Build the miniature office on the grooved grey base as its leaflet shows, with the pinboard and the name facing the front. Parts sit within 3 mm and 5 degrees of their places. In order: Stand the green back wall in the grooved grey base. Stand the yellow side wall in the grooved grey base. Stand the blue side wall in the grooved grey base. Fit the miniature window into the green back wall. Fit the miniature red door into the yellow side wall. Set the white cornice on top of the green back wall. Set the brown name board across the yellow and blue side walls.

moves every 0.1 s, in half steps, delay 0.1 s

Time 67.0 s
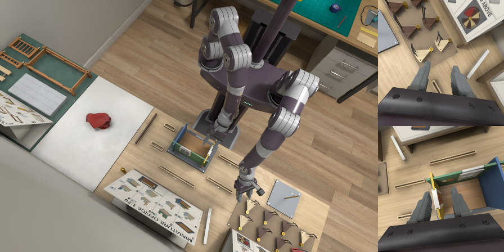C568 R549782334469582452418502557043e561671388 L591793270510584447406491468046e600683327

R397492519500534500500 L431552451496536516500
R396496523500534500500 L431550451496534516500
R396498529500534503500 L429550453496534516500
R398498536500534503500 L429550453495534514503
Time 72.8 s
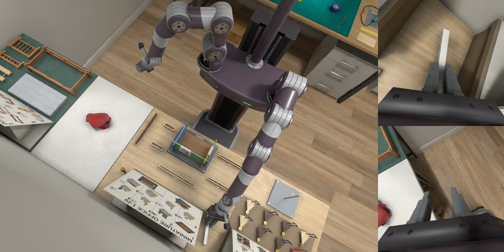C568 R458780451463584540576502565043e507668429 L553825242464579450407470520016e598735318

L518446531
L528438549
L536438561501502499500
L529432560501506499500
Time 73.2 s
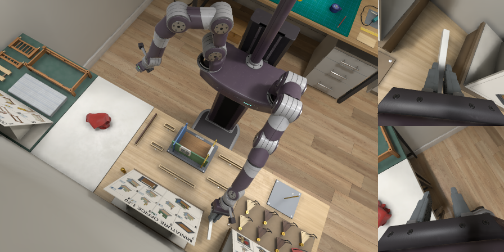C568 R458780451463584540576502565043e507668429 L557813249463578450407470520016e601724324

L517422555501510499500
L504412545499516499500
L493406537499522499500
L484410537497526497500
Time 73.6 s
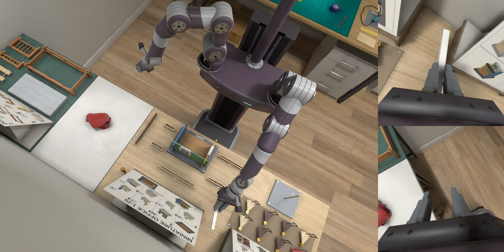C568 R458780451463584540576502565043e507668429 L560795260460578452409471529016e607708335

Re501500501 L481418540497530497500e505424518
L479440546497534497500
L477464547496536499500
L477484550494536497500
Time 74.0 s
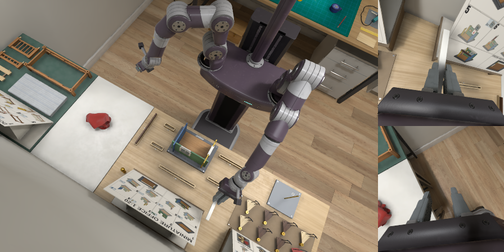C568 R458780451464584540576502565043e507668429 L555780270451577459418474550016e609692340

L476492552494538497500
L476498552494538497500
L479500552496536499500
L479498552496538499500
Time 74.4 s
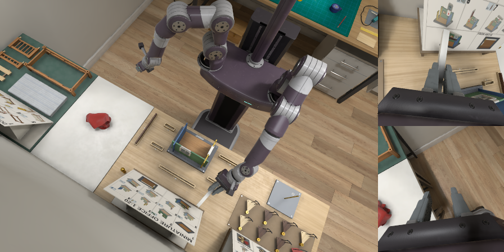C568 R458780451463584540576502565043e507668429 L550779280443577470434479572016e610691344

L479500552494538497500
L479500552494536497500
L480498553494536497500
L480498553494538497500
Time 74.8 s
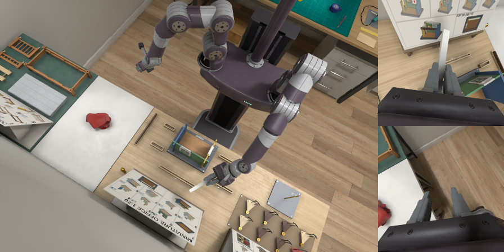C568 R458780451463584540576502565043e507668429 L545779292439577483456484588016e608689345

L480500553496538499500
L482500551496536499500
L482500551494536497500
L482500551494536497500
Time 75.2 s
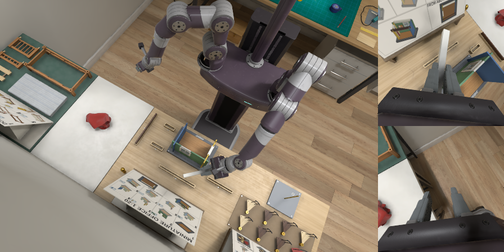C568 R458780451463584540576502565043e507668429 L540779303437578497482490598016e607688347

L482502551496536499500
L483504550496536499500
L483506550494536497500
L483508550493536499500
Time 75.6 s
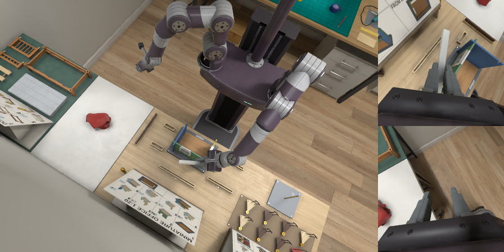C568 R458780451463584540576502565043e507668429 L536780314440579511510494599016e604688348

L485508551493536499500
L486508550494536497500
L486508547496534499500
L487512540496528499500
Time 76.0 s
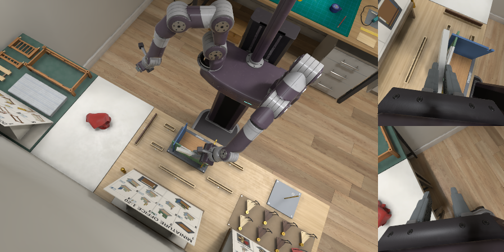C568 R458780451463584540576502565043e507668429 L531782326446582522537499593016e599689349

L491516533497522497500
L498514520499514499500
L502512507499506501500
L503506503
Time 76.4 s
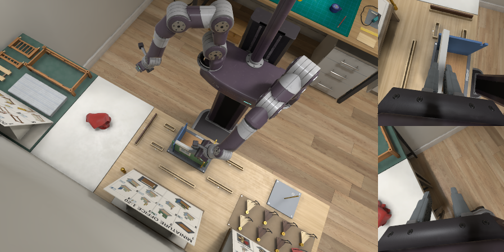C568 R458780451463584540576502565043e507668429 L529786332451583528550500587016e596692350

hold
L503498500500500500500
hold
hold
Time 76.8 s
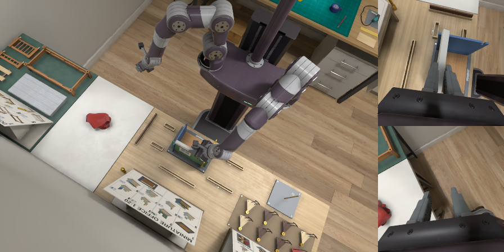C568 R458780451463584540576502565043e507668429 L529787332451583528550501586016e596692350

L503502500
L503506500
L501508499499502501500e494504495
L501508499e494502492
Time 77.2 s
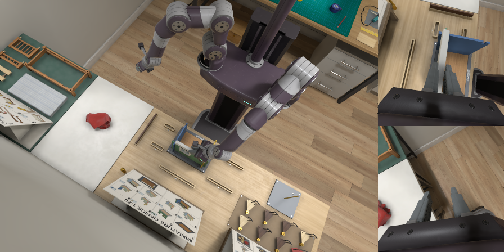C568 R458780451463584540576502565043e507668429 L529788332451583528550501586016e595693349

L504510498e494502492
L503508500e496502493
Re501500501 L506512503e493502493
L503498500e500500500
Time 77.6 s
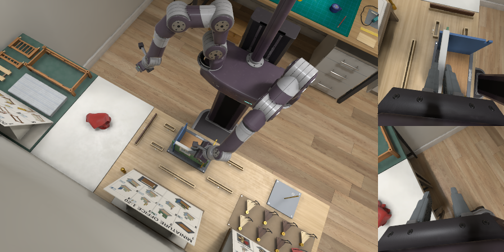C568 R458780451463584540576502565043e507668429 L529789331451582528551502586015e594693348

L504498501
hold
hold
hold
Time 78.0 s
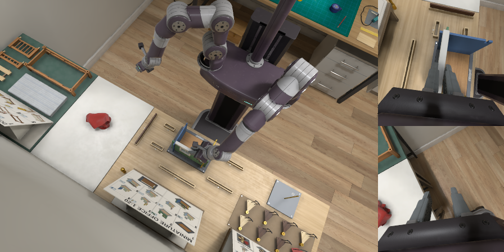C568 R458780451463584540576502565043e508668429 L529789331451583528551501586015e594693348

hold
L504494504
L507490507499502501500
hold
hold
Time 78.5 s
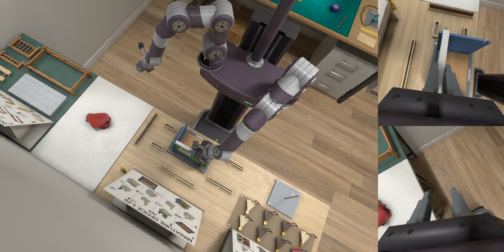C568 R458780451463584540576502565043e508668429 L529788332451583528551502586015e595692349

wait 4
L504498501
hold
hold
Le497496497
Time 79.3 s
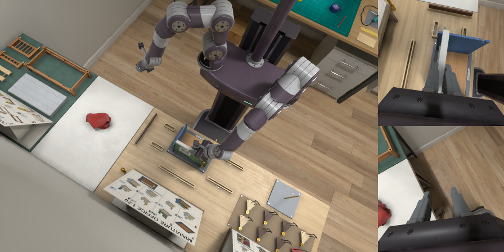C568 R458780451463584540576502565043e508668429 L530788332451582528552502586015e595692349

L503500497
L501502496501498499500e493496490
Re500500500 L501504496e491496489
Re501500501 L501506499e493500493
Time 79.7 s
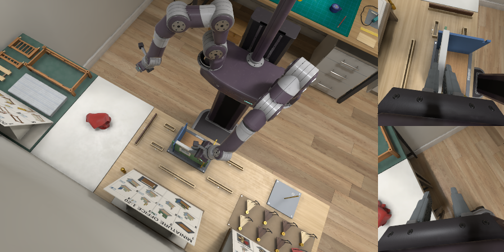C568 R458780451463584540576502565043e507668429 L530789331451583528551501586015e594691348

L503506500e497506497
L504508501e500508500
L504508501e499508499
L503506500e499508499
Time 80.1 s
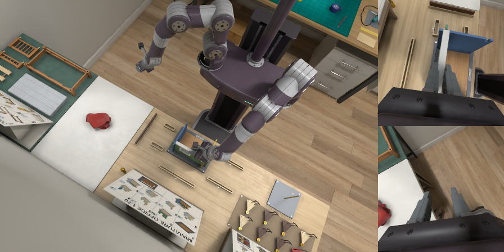C568 R458780451463584540576502565043e508668429 L530791331451583528551501586015e593692347

L503506500e499506499
L501506501e497504497
L503504503
hold
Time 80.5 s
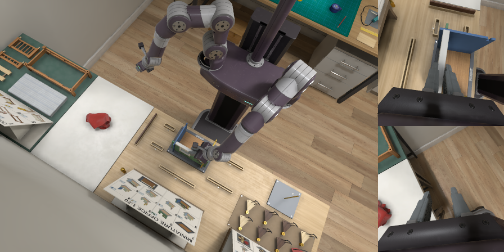C568 R458780451463584540576502565043e508668429 L529792331451583528551501586015e592693346

hold
L503502500500500500515
L504500501500500500521
L501498501
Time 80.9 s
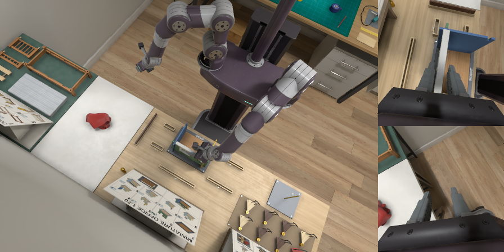C568 R458780451463584540576502565043e508668429 L530792331451583528551501586036e592693346

hold
hold
hold
L507488498
L511478497501500501509
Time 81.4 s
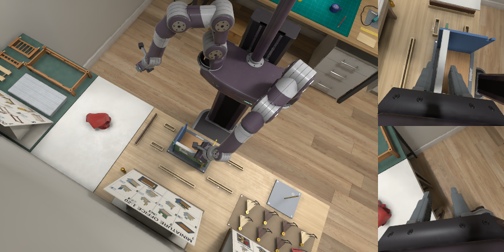C568 R458780451463584540576502565043e508668429 L529792331451583528551501586036e592693346

L515468495
L518464492500500500500
L515468492
L513476495
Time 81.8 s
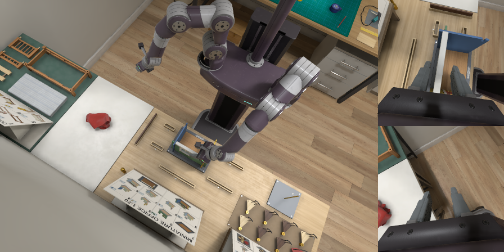C568 R458780451463584540576502565043e508668429 L532786330450582528551501586045e595688347

L507486498
hold
hold
hold
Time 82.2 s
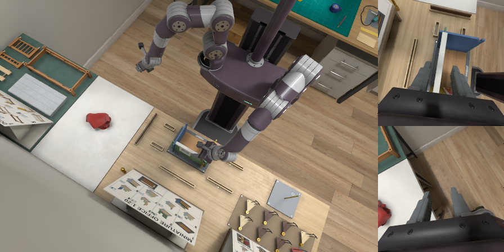C568 R458780451463584540576502565043e508668429 L533783329451582528551501586045e596686347

B499497500
B497489500
B494477500
B491465500
B489455500
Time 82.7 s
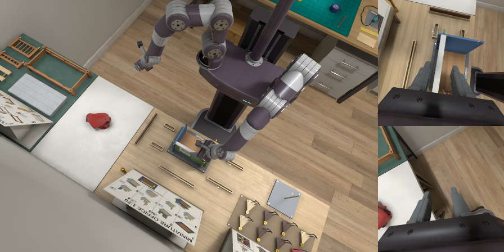C568 R455779454463584541576502565043e504668432 L531783332450582529551501586045e592686351

B487448500
B485444499
B485442499
B485443500
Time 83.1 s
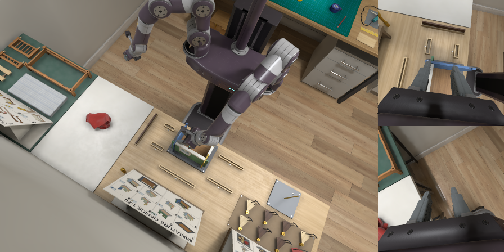C568 R435780474464584540576502565043e483668453 L510783351451582528551501586045e571686371

B486447500
B488453500
B490461500
B493472500
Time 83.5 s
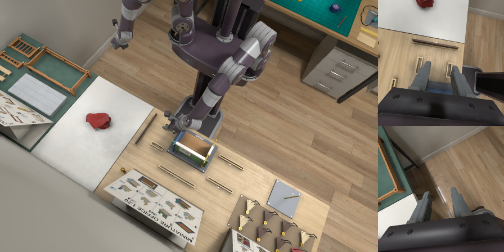C568 R420780489464584540576502565043e470668466 L495783366451583528551501586045e559686384

B496484500
hold
hold
hold
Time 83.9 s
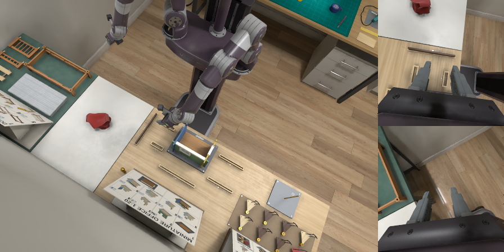C568 R414780495464584540576502565043e465668472 L490783372451583528551501586045e553686389

hold
hold
hold
hold
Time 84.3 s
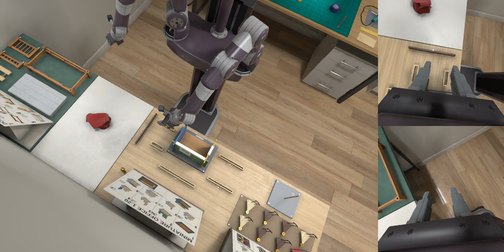C568 R415780494464584540576502565043e464668472 L490783372451582528551501586045e553686389

hold
L499504499501494499500
L490510499501488496500
L482520499500480492500
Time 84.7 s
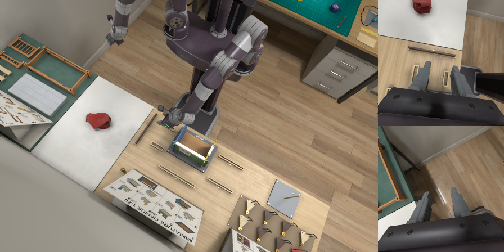C568 R415780494463584540576502565043e464668472 L489783372451583528550500587045e552686389

L474526498498472490500
L473530499498468490500
L473532499500464492500
L473532499500464492500
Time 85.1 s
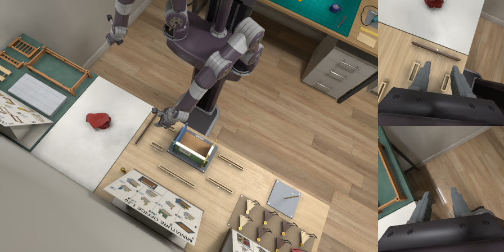C568 R415780494463584540576502565043e464668472 L484789371453586519532497595045e547688391

L475530501500464492497
L476530502498462493497
L477532504497462494500
L480530503496462496500
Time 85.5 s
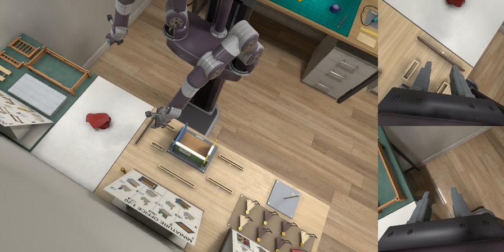C568 R415780494463584540576502565043e464668472 L477797371455589506504495600042e540692393

L483528506494462497500
L483526506494462497500
L486528506496464499500
L487526507493464502500
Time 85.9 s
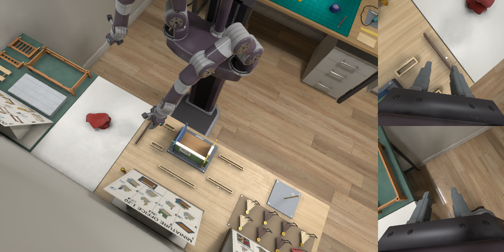C568 R415780494463584540576502565043e465668472 L473804373458591491476498597042e532695396

L490524507492462503500
L492524509493462504500
L493522510492464506500
L496520510490464507500
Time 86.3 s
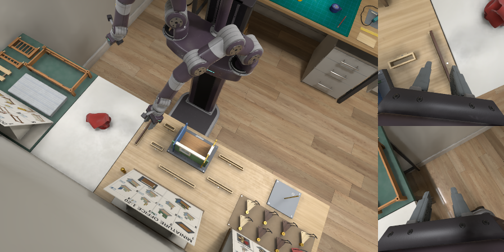C568 R415780494463584540576502565043e465668472 L470810374462589476449501586042e527700401

L496518510492464509500
L499516513490466510500
L502514513489468512500
L503512511488470513500
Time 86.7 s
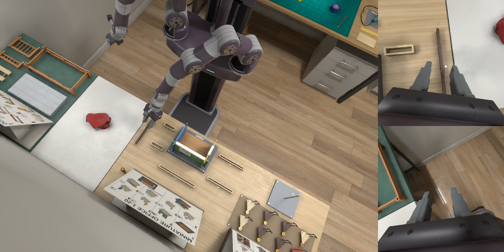C568 R415780494463584540576502565043e465668471 L468815376465585461428503569042e524707409

L503508511489472514500
L505506510492478512500
L504502507493486507500
L503500503
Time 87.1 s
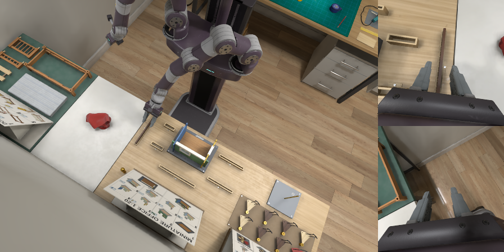C568 R415780494463584540576502565043e465668471 L469817379467579448415500553042e525713415

hold
hold
L500504497500500500497
L496512493500500500484
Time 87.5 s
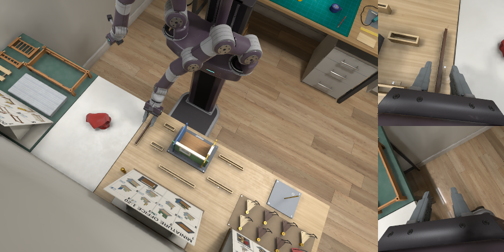C568 R415780494463584540576502565043e465668471 L469817379468577445414499550042e525714416

L493518487
L490522482501500501495
L491524483
L494520486
